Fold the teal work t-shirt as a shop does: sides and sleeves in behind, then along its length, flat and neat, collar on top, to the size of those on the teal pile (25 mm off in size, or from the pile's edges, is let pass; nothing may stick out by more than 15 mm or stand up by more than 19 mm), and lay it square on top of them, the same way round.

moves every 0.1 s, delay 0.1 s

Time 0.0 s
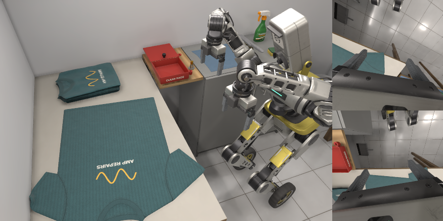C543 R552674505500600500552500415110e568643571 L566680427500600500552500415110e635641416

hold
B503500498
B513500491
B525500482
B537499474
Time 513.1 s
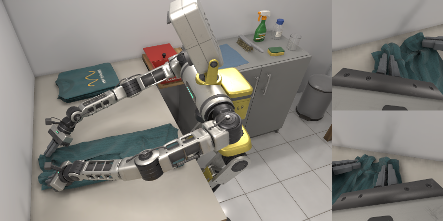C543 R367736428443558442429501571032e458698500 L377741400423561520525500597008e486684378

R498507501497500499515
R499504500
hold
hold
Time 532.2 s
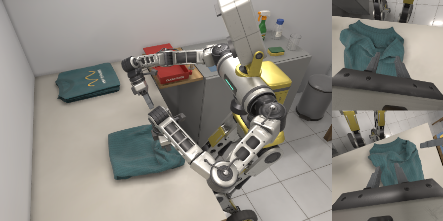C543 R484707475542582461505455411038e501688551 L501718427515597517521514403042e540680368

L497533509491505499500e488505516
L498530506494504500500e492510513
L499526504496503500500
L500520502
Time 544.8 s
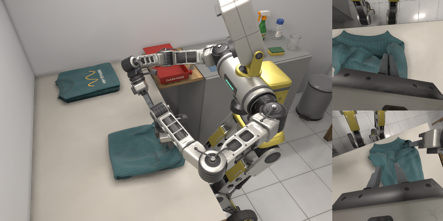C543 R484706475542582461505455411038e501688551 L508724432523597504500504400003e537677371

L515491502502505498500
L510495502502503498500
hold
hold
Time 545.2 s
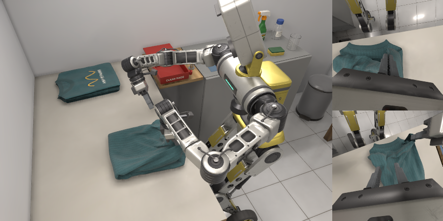C543 R484707475542582461505455411038e501688551 L512721433525597505495507400003e538676370

L500500500
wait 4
R502501500500501502500
R505502501500502504500
R510503502499503508500
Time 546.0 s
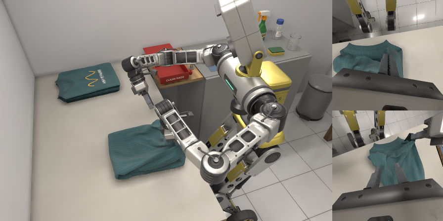C543 R484707475540583460505455411038e502688553 L512721433526597505495507400003e538676370

R514505503499504511500
R516508504498504513500
R517509503498505515500
R517511502498505515500
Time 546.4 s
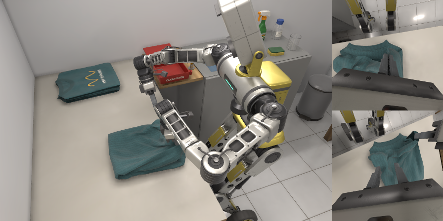C543 R490710477522587457508454411038e507689562 L512721433526597505495507400003e538676370

R517513502498505515500
R515514501498505514500
R513513500498504512500
R509510500499503508500
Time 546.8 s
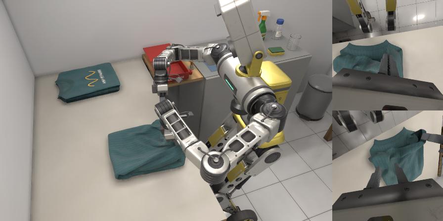C543 R497715477499589453511454412038e513691570 L513721433526597505495507400003e538676370

R506507500499502505500
hold
hold
R499500500500500500500
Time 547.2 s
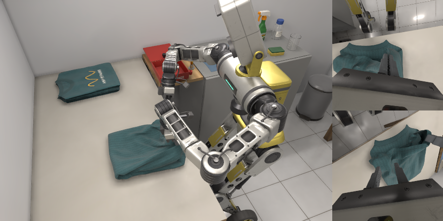C543 R500718477492588453512454412038e515691571 L512721433526597505495507400003e538676370

R500500500
hold
R501500501 L499498500500501501500
R502501502500499498500 L498495502
R504502503500497496500 L495490505502501502500
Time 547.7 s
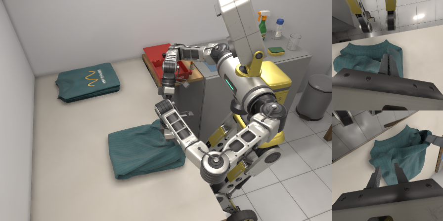C543 R500718478493588452512454412038e515691572 L512720433525597505494507400003e538676370

R506503505500496495500 L491486508504502504500
R507504505499495494500 L489486512504502505500
R507504506499495493500 L488488516505502505500
R505503505499495494500 L489492515505502505500
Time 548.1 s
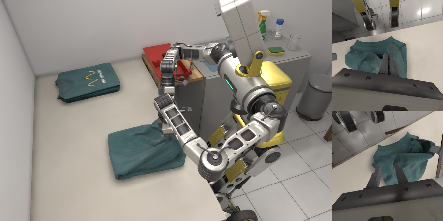C543 R503720480504587452514451414038e517691574 L508714438518598511491513401003e536674372

R504502503500496496500 L492496511503501504500
R502502502500498498500 L495498507502500502500
R501501501
hold
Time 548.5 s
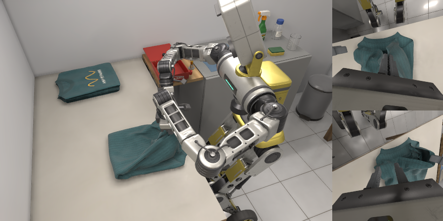C543 R504720481509587451515450415038e518691575 L505713441515598514490516402003e535674374

L500500500
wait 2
R500500500500500499500 L500499500
R500501502499500499500 L497494501502500501500
R501503504497500499500 L493488503505500503500
R503504505495500499500 L489484508508500504500
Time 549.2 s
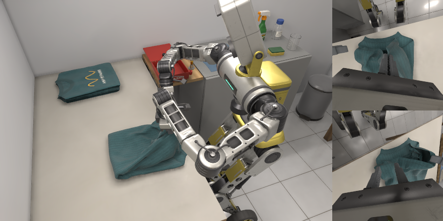C543 R504721481510586450515449415038e520691576 L504711442514598516489518402003e535673374

R504505506494500499500 L485483512510500505500
R503504506495501499500 L485487512508499505500
R502503504496501500500 L488492511506499504500
L494497507504500502500
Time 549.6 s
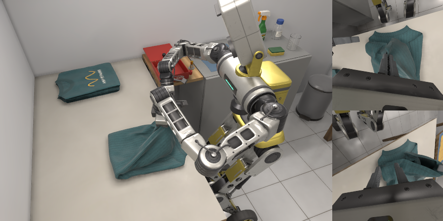C543 R505722484511582444513443419038e525689582 L498705447507596528489529405003e534673374

hold
L500500500
hold
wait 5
L500502500
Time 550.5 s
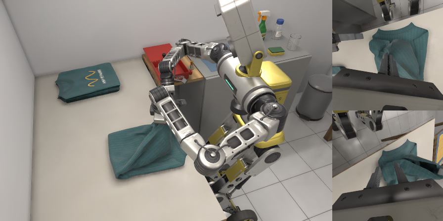C543 R506723484510581443514442420038e526689582 L497704448506595531488531406003e534673375

R501500499 L501505500
R501500497501501500500 L504510500
R502500495501501501500 L506514500
R503499494501501502500 L508517496
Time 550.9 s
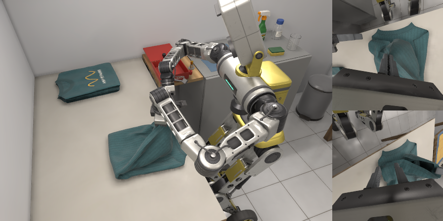C543 R506723483510582443513443419038e525690581 L498708448506595531488531406003e535675374

R503499494502501502500 L510519492501500499500
R503499493502501502500 L511518488502501498500
R503499493502501503500 L510516484502501498500
R503499493502501503500 L510514482502501499500
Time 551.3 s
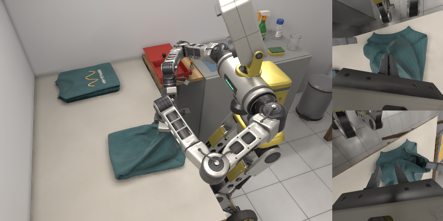C543 R507722480506584445514445418038e522692578 L503715444508594532488533406003e540680368

R504499493502501502500 L510512480502501499500
R504499493502501502500 L509509479503501498500
R503499494502501503500 L508508480503501498500
R503499495502501502500 L506507482502501498500
